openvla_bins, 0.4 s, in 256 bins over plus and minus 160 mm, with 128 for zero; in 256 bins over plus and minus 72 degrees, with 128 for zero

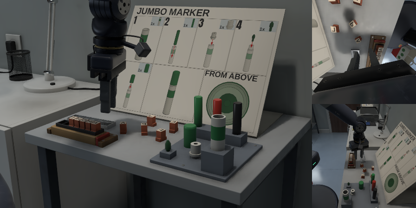R -107 2 946, -5 95 30, -20 29 -94, 30. Base. Camera 345, -2 -96 -29

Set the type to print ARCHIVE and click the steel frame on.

152 141 135 127 114 118 69 128 128 128
